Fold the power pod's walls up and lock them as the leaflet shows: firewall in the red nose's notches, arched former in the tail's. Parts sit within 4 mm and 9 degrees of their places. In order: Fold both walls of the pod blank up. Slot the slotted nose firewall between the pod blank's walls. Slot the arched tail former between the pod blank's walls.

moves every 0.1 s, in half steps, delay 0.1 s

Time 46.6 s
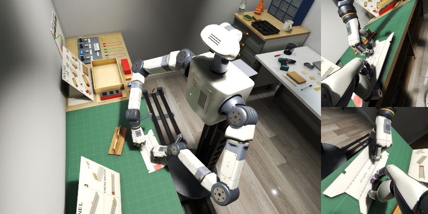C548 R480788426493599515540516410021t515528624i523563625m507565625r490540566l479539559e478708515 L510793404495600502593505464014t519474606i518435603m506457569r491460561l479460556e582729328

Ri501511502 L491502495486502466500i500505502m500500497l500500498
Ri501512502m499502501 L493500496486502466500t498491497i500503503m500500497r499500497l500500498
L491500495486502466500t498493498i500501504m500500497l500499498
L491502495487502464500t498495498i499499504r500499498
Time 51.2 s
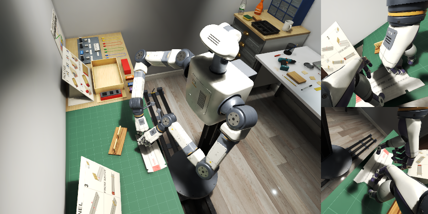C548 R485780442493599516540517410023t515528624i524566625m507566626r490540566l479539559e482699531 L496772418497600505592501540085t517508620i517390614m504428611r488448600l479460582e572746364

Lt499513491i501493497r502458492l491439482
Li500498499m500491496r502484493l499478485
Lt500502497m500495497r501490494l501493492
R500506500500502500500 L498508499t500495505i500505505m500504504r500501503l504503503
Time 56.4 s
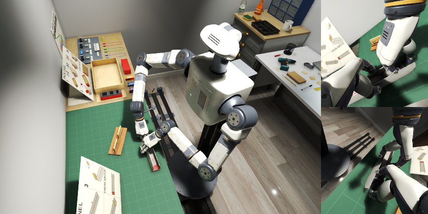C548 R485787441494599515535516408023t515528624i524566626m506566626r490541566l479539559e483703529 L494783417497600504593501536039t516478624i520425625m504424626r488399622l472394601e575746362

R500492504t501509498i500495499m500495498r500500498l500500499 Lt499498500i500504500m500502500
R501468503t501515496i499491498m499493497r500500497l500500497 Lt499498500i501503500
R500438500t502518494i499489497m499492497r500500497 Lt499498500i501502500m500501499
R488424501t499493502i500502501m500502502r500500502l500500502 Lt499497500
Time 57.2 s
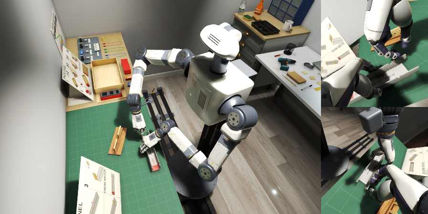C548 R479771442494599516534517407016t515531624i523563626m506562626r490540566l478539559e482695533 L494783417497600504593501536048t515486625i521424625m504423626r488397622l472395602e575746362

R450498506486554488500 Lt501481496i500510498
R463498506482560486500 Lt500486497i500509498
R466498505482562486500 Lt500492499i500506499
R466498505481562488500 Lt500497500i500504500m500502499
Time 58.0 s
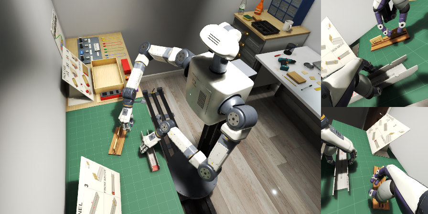C548 R462769443514598489458496409018t515530624i523563626m506563625r490540566l479539560e489692542 L494783417497600504593501536044t515483624i521425626m504423626r488398622l472395602e575746362

R470498507481564488500
R470498507482564486500
R470500505482564486500 Lt500490499i500505499
R470500505482564486500 Lt501486498i500507499r500501500
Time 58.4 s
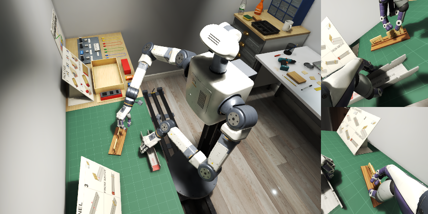C548 R456769444514594470423491436018t515530624i523563626m506563625r490540566l479539560e495695546 L494783417497600504593501536048t515486625i521424626m504423626r488398622l472395602e575746362

R470500505482564486500 Lt501485498i500508499m500503500
R471498503482564486500
R472500502482562486500e531554489 Lt500491499i500506499
R472504502483554489500e523548485 Lt500495499i500504499
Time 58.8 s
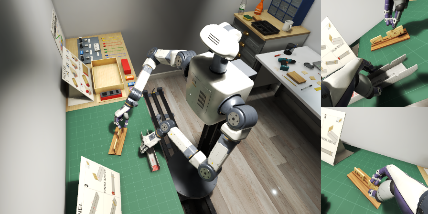C548 R450768444506589454403494477018t515530624i523563626m506563625r490540566l479539560e502705546 L494783417497600504593501536043t515482624i521425626m504423626r488399622l472395602e575746362

R472510502488542492500e516542481 Lt500496499i500503499m500502499
R479518502494526495500e514534482 Lt500497500
R488528501 Lt500497500i500502500
R496526500 Lt500497500
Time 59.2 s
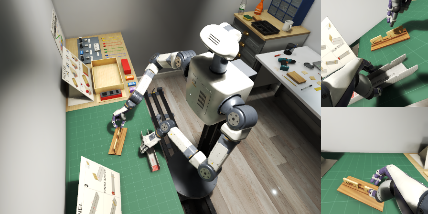C548 R444770444496584446400500507018t515530624i523563626m506563625r490540566l479539560e506713543 L494783417497600504593501536045t515484624i521424625m504423626r488399622l472395602e575746362

R500514500 Lt501493499i499504499
Lt501488499i499507499
R500500500 Lt501485498i500508499m500503500r500501500
Lt501485498i500508499
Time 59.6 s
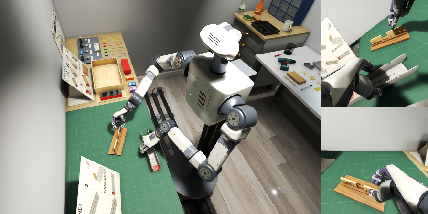C548 R443773444496584446400500508018t515530624i523563626m506563625r490540566l479539560e507715542 L494783417497600504593501536047t515485624i521424625m504423626r488399622l472395602e575746362

Lt500488498m500504500
Lt500493499i500505499m500503499
Lt500496499i500504499
R500504500 Lt500498500i500503500m500502499
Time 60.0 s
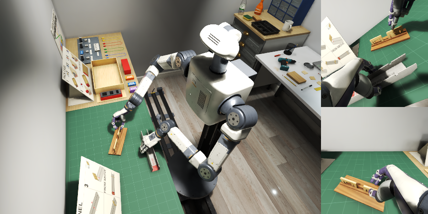C548 R443773444496584446400500508018t515530624i523563626m506563625r490540566l479539560e507716542 L494783417497600504593501536042t515481624i521425625m504423626r488400622l472395602e575746362

R500516500 Lt500498500i500502500
R500528500 Lt500498500
R502534501
R502530501 Lt501494499
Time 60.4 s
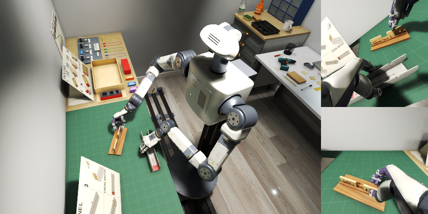C548 R443776444496584446400500508018t515530624i523563626m506563625r490540566l479539560e507717541 L494783417497600504593501536046t515485625i521424625m504423626r488400622l472395602e575746362

R502518501 Lt501489499i500506500
Lt501485498i500507499m500503500r500501500
hold
R500500500t500505500i500494500m500495500 Lt500490499
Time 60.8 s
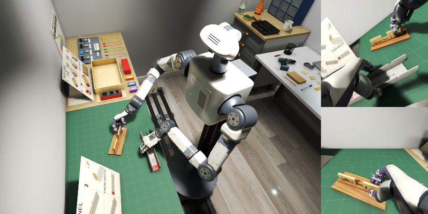C548 R444780444496584446400500508018t515530624i523563626m506563625r490540566l479539560e509719540 L494783417497600504593501536045t515484624i521424626m504423626r488400622l472395602e575746362

Lt500494499i500504499
Rt500505500i500494500m500495500 Lt500496500m500502499
Rt500504500i500494500m500495500 Lt500497500i500502500
Rt500504500i500494500m500495500 Lt500498500
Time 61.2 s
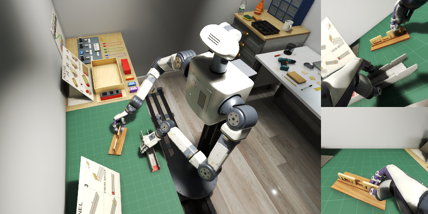C548 R444780444496584446400500508008t515535624i524557626m506558625r490540566l479539560e509719540 L494783417497600504593501536043t515482624i521425625m504423626r488401622l472395602e575746362

Rt500505500i500494499m500495500
Rt500502500i500496499m500499500
Rt501509497i499495498m500497498r500500499l500500499 Lt501493499i500504499
Rt501516494i498492497m500495497r500500497l500500497 Lt501488499i499506499r500501500
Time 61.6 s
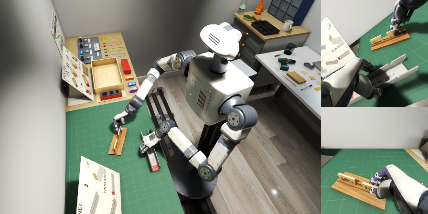C548 R444780444496584446400500508003t515536625i525553626m506554626r490540566l479539560e509719540 L494783417497600504593501536047t515485625i521424626m504423626r488401622l472395602e575746362

Rt502519492i497491496m500493496 Lt501486498i499507499m500503500
Ri497490496r500500497l501500497
Rr500500497 Lt500490498r500501500
Rl501501498 Lt500494499i500505499m500503499
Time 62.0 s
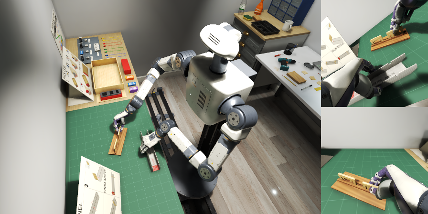C548 R444780444496584446400500508001t515538624i524553626m507554625r490540563l479539556e509719540 L494783417497600504593501536043t515482624i520424625m504423626r488401622l472395602e575746362

Rr500500497l500501498 Lt500497500i500504500
Lt500498500i500503500m500502499
Rt502517494r500501497l500500498
Lt500497500i500502500
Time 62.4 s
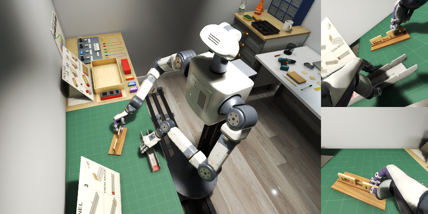C548 R444780444496584446400500508001t515538624i524553626m507554625r490540560l479540554e509719540 L494783417497600504593501536045t515484624i521424626m504423626r488402622l472395602e575746362

R500498500r500501498l500501498
R500486500 L500502500t500494499i500504499
R500472500 L500506500t501489499i500506499r500501500
R505454494r499501499l500501499 L500508500t501485498i500508499m500503500
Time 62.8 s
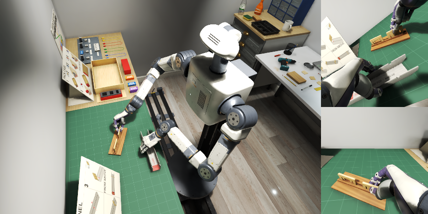C548 R444779444496584446400500508001t515537624i524553626m507554625r490541557l478541552e509719540 L494783417497600504593501536048t515486625i521424626m504423626r488402622l472395602e575746362

R509444487 L500506500t501484498i500508499r500502500
R512452481502486501500 Lt500488498i500507499
R513468480505470503500 Lt500493499i500505499
R515482474508452506500 L500502500t500496499i500504499
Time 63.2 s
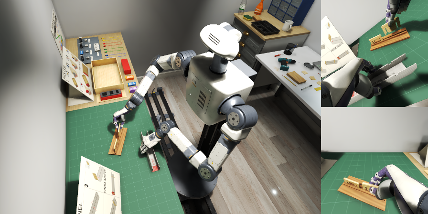C548 R445769442497584446400500505001t515538624i524553626m507554625r490542556l478542551e506715542 L494784417497600504593501536042t515481624i521425625m504423626r488404622l472395602e575746362

R517488466510442507500 Lt500497500i500503500
R521494464510436507500 Lt500498500i500502500m500502499
R522496462510434507500 Lt500498500
R522498462512434508500
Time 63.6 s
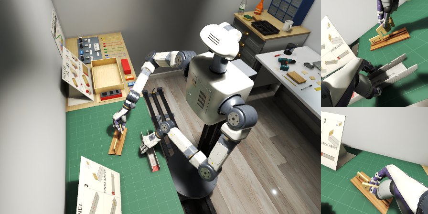C548 R450767436512588454406496467001t515538624i524553626m507554625r490542556l478542551e497707541 L494784417497600504593501536045t514483624i521424626m504423626r488404622l472395602e575746362

R523498460512432508500 Lt501497500i500502500
R524498458512432508500t503518493r500501499 Lt501494499i500504499
R524498458510434507500 Lt501491499i500505499r499501500
R524498458510434507500 Lt501487498i500507499
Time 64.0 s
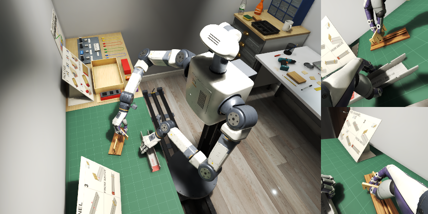C548 R455767429525592470431496428001t515538624i524553626m507554625r490542556l478542551e486700535 L494784417497600504593501536047t515485624i521424625m504423626r488404622l472395602e575746362

R525498455512432508500 Lr500501500
R533498436508434511500 Lr500502500
R539498414505434512500e459522405 L500500500t501492499i500505499r500501500
R545500399502434514500e460522390 Lt500495500i500504500r500501500
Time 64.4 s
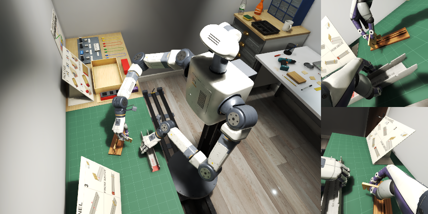C548 R460766419529595490471499404001t515538624i524553626m507554625r490543556l478542551e478701523 L494784417497600504593501536043t515482624i521425625m504423626r487405622l472395602e575746362

R547498391501434516500e466520377 Lt500496500i500503500
R556500390501438512500e477520374 Lt500497500
R565498394502446505500e487516372 Lt500497500i500503500
R580500409504466488500e499518387 Lt500497500
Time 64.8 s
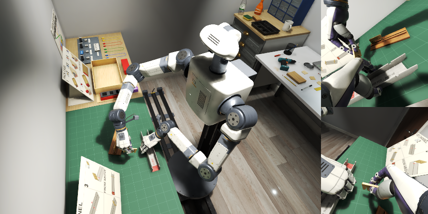C548 R470766398522598503516499401001t515538624i524553626m507554625r490543556l478542551e471706499 L494784417497600504593501536045t515484624i521424625m504423626r487406621l472395602e575746362

R595502425508486471500t504517493e510522406
R593504449511498465500 Lt501493499i500504499r500501500
R583506469511500470500 Lt501490499i500506499
R571510489507500477500 Lt501488499i499507499r500501500
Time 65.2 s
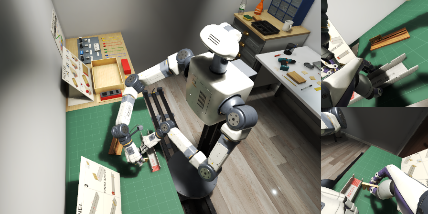C548 R490767382537592512532500405001t516538624i524553626m507554625r490543556l478542551e473711477 L494784417497600504593501536047t515485625i521424625m504423626r487407621l472395602e575746362

R566514502506500480500 Lt501488498r500501500
R552514509506502485500 Lt501490499
R540512509504502488500 Lt500493499i500505499r500501500
R521506506 Lt500496500i500504500
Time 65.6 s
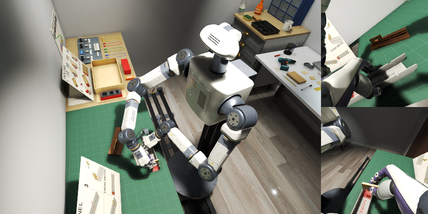C548 R502769382548586516531500405001t516538624i524553626m507554625r490543556l478542551e475715477 L494784417497600504593501536044t515482624i520424625m504423626r487408621l472395602e575746362

Lt500497500i500503500
Lt500497500
Lt500497500i500503500
Li500502500
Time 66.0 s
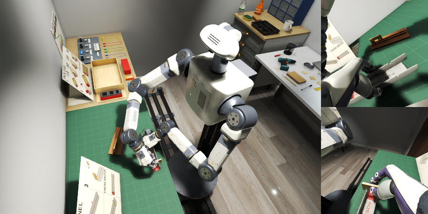C548 R505769383550585516531500405001t516538624i524553626m507554625r490543556l478542551e476716477 L494784417497600504593501536046t515484625i521424626m504423626r488408621l472395602e575746362

hold
Lt500494499i500504499r500501500
Lt501490499i500506499
R502502501498502499500 Lt501487498i500507499r500502500
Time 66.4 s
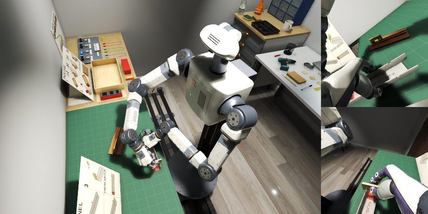C548 R505769383550585516531500405001t516538624i524553626m507554625r490543556l478542551e476716477 L494784417497600504593501536047t515485625i521424626m504423626r488408621l472395602e575746362

R504506502498506499500
R505508503496510500500 Lt500490499i500506499
R505508503496510500500 Lt500494499i500505499r500501500
R504514502496508500500 Lt500496500i500504500
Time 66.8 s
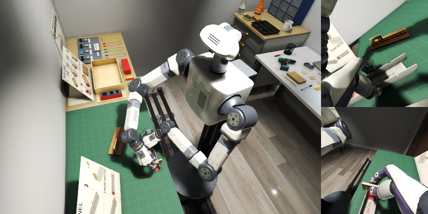C548 R505771383551585512527498404001t516538624i524553626m507554625r490543556l478542551e477717481 L494784417497600504593501536044t515482624i521424625m504423626r488410621l472395602e575746362

R500524500 Lt500497500i500503500
R498530499500502500500 Lt500497500
R500530500 Lt500497500i500503500
R498526499501500498500
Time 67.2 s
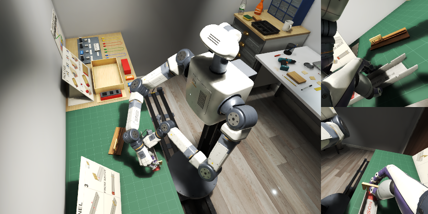C548 R506775383551585510524496403001t516538624i524553626m507554625r490543556l478542551e478719481 L494784417497600504593501536046t515485625i521424626m504423626r488411621l472395602e575746362

R498520499 Lt500495499
R496518498502500496500 Lt501491499i500505499r500501500
R496516498503500495500 L498500499t501488499i500506499
R496516498 Lt501489499r500501500
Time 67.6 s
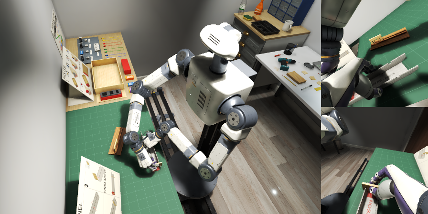C548 R505779383553584510524497403001t516538624i524553626m507554625r490543556l478542551e480721480 L494784417497600504593501536047t515486624i521424626m504423626r488411621l472395602e575746362

R498512499 L498500499t501491499r500501500
R500508500e499498497 Lt500494499i500504499
R500506500e497498496 Lt500495499
Re499498497 Lt500496500i500503500
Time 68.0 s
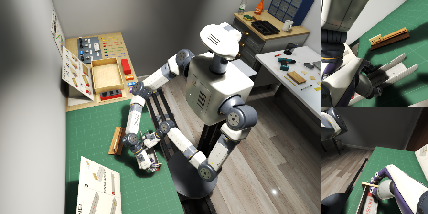C548 R505782383554583511524497403001t516538624i524553626m507554625r490543556l478542551e481722478 L494784416497600504593501536046t515484624i521424625m504423626r488412621l472395602e575746362

hold
R500502500501500498500 Lt500494500
Rt503516494m498492496 Li500504499r500501500
hold
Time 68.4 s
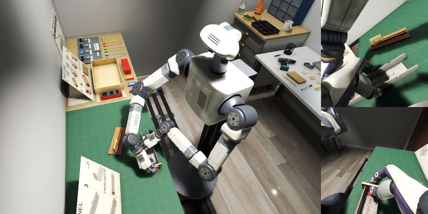C548 R505782383554583511524497403001t516538624i524553626m507554625r490543556l478542551e481722478 L494784416497600504593501536047t515485625i521424626m504423626r488412621l472395602e575746362

Rt502511497i498494498m499495498 Lt500496500i500503500m500502500
Rt500503499i500499499m501499499 Lt500499500i500501500m500501500r500499500
Rt500499500i500501500m501501500 Lt500502500i500498500m500498500r500498500l500499499
Rt500497500i500503500m501504500 Lt500503500i500496500m500496500r500495500l500496497
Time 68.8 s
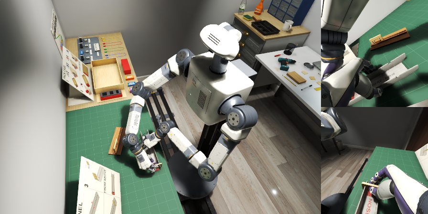C548 R505782383555583511524497403002t516537624i524554626m506555625r490543556l478542551e481722478 L494784417497600504593501536048t515486625i521424626m504423626r488413621l472395602e575746362

Rt500494500i501508500m501507500r500500501l500500501 Lt500505500i500492500m500492500r500494500l500494496
Rt499493500i499509499m500507500r500499504l500498504 Lt500505500m500494500r500498500l500498499
Rt499497500i499506499m500504500r501497505l501497504 Lt500502500r500504500l500503502
Ri499502500m499501500r500498506l501499503 Li500499500m500500499r500508500l500507504
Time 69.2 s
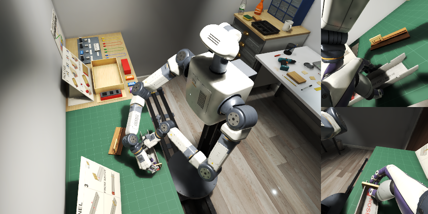C548 R505782383555583511524497403015t516531624i525561626m507561625r490542557l478541552e481722478 L494784416497600504593501536060t515491625i521416626m504415626r488407621l472390598e575746362

R500496500m499501500r500500504 L500496500t500501500i500498500m500499500r500504500l500506504
R500482500r500500504l500500502 L500484500m500499500l500506504
R496464500499500502500r500500502 L500466500i500499500l500506504e488496494
R489440499497498505500t500499500r500500502l500500502 L506446501l500506503
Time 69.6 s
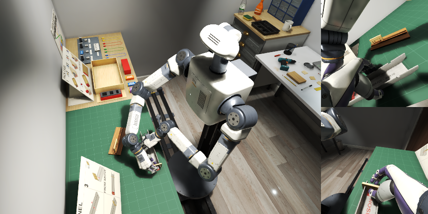C548 R505781383555583511524497403017t515531624i524563626m506563625r490540563l478540556e480721478 L494783416497600504593501536063t515492625i521414626m504414626r488413621l472398603e575746362

R472428502498494513500r500500502 L519434503498504499500l500506503
R436434510495488527500l500500502 L542436506496512498500l500506502
R408454527494486538500e460442525 L563450501493520496500l500505502
R394476549492494541500e468450553 L572466483493524496500l500504501
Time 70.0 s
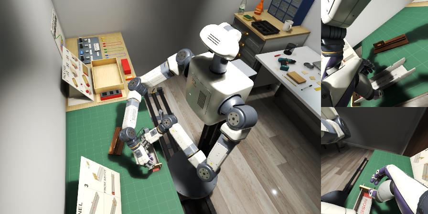C548 R495767384542590512530498404018t515530624i524563626m506564625r490540566l478540558e473711482 L500770417498600503595501531064t515492625i521414626m504414626r488413621l472408608e574745359

R400490559493510537500l501500501e481462578 L565478461495528497500
R423500553498536526500 L550492438497534496500
R447500538503556515500 L534498421499538497500e549448381
R458500530505566507500 L519502406501540498500e551430373
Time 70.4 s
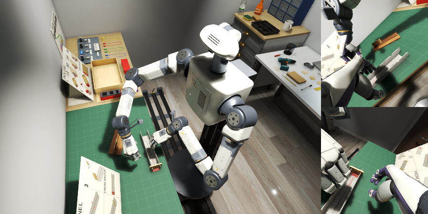C548 R478765394523597506521501402018t515530624i524563626m506564625r490540566l479539559e470706494 L511766410500600500599500513064t515492625i521414626m504414626r488413621l472411609e581742347

R457500527505568507500 L511504395500542500500e553414374
R457500527505568507500 L498506385500546500500e553396379
R459500528507568508500 L490506374500550500500
R459498528507568508500 L488508370501550498500
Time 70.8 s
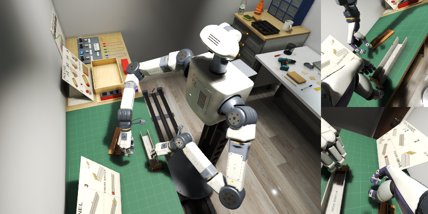C548 R468765400518598500469505405018t515530624i524563626m506564625r490540566l479539559e472704506 L513767386500600499598500478064t515492625i521414626m504414626r488413621l472411609e593719316

R459500528507568508500 L488508370501548498500
R459500528505568507500 L488506388502540501500
R459500528507568508500 L489504411502532501500
R459500528507568508500 L493502438500524500500
